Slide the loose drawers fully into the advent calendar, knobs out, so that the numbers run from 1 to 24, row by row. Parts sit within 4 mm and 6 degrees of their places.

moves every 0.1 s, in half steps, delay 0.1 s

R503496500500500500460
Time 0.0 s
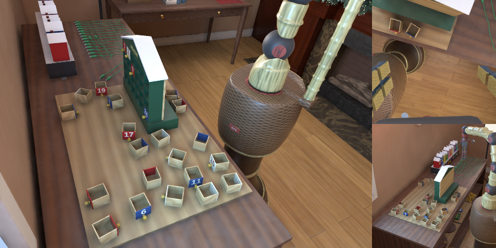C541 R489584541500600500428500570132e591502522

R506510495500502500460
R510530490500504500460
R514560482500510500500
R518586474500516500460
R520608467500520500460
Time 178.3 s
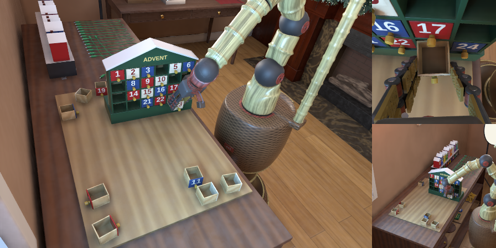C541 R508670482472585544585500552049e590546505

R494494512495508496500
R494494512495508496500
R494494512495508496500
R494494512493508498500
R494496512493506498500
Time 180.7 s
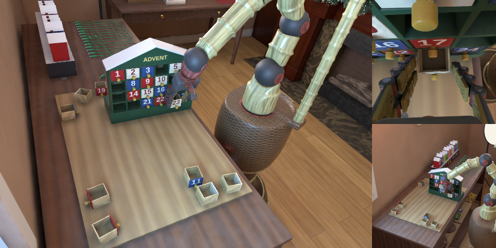C541 R506668483482590539590500543059e588546506

R524498462
R525500481
R522498503
R519498521
R510498533
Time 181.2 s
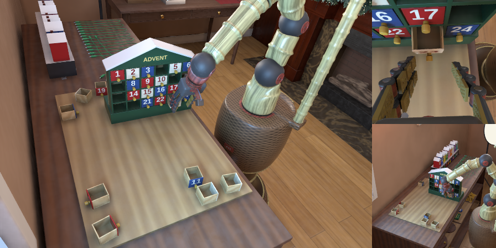C541 R512669477482590539590500543059e589546505

R497498542
R488498544
R484496538
R488496530
R491496522
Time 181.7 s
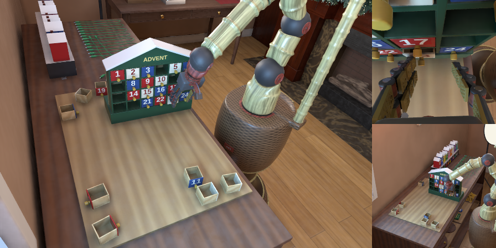C541 R510669487482591538590500543059e592545508

R495498514
hold
hold
R509498488
R518498464
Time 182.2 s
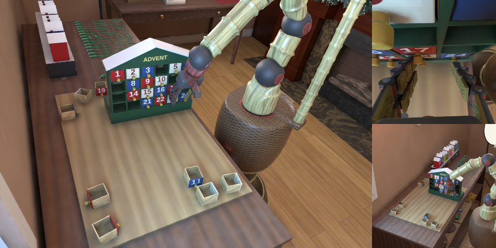C541 R509669488482591538590500543059e592545509

R527498427501502502500
R532496400500504500500
R530496381
R526496377499504498500
R522496375
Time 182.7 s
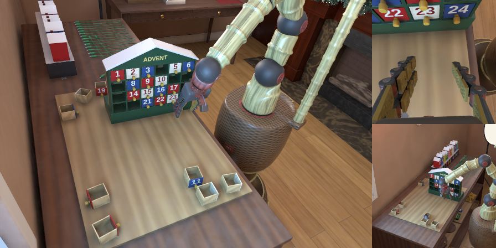C541 R516668466482590539591500541059e589546502

R521494373499504498500
R523496372497504500500
R523496372497506500500
R522494375
R521494376497504500500
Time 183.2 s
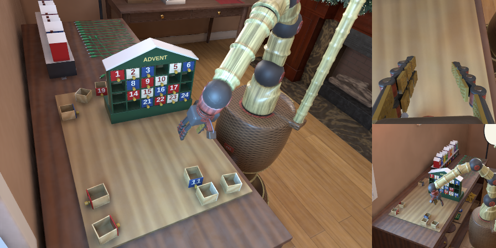C541 R521668433484590540593500538059e582551483

R521494373497504500500
R519496374497504500500
R519498377
R519502387497502500500
R515508415497502500500
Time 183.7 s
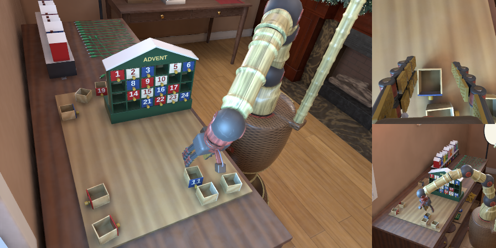C541 R527667401485590540594500535059e579561462

R510514444
R503510475
R500502493
hold
hold
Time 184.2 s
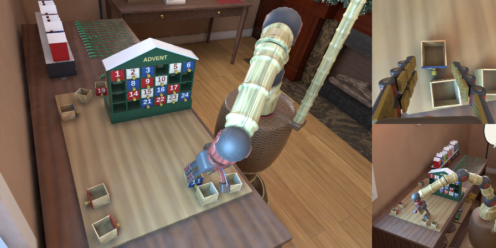C541 R528670390486591540594500534059e577568452

R499506511
R496518518500502500500
R494536522
R495546516
R497546510
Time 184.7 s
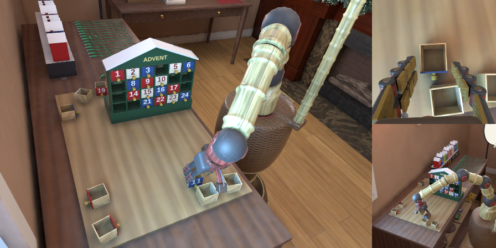C541 R527675393486591540594500534059e577568452

R501536504500500500486
R500520503
hold
R500498503
hold
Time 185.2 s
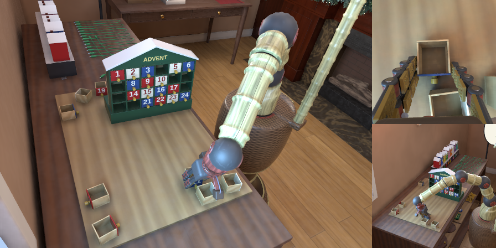C541 R527682393486591540594500533050e576571451

hold
R500494503
R501474504498500501494
R498452514500498500500
R493432546500496500500
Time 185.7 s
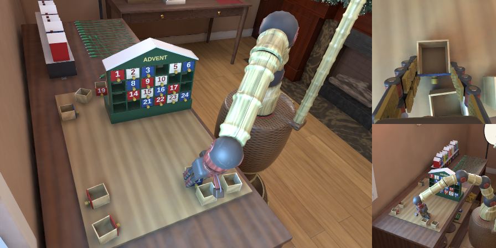C541 R527680393486591540594500534049e576571451

R486428584503494500500
R482434612507492502500
R479442624510490503500
R479450627510488503500
R479450627510488503500
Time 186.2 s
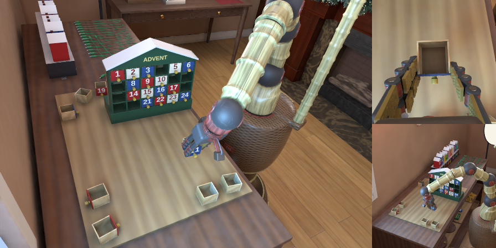C541 R523664417481589542592500540049e580557468

R480448629511486504500
R480448629511486504500
R477448628509488505500
R477450628508488504500
R476452629508490504500
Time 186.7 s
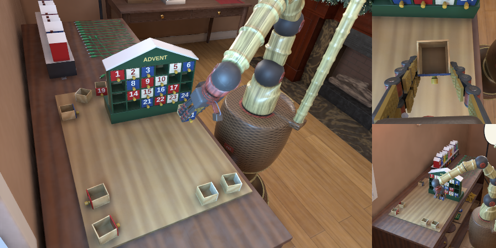C541 R518652449473585545586501551049e589546492

R473458626508490504500
R471470610507494502500
R470482589506496501500
R477490558
R486494534
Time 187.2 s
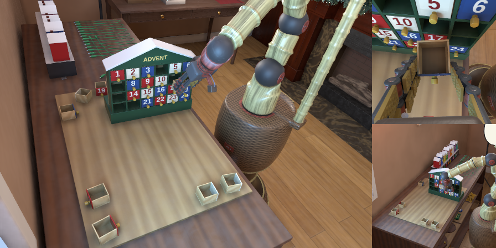C541 R512645476469583546583500556049e598542510

R494496515501500502500
hold
hold
hold
R498498504
R496498508
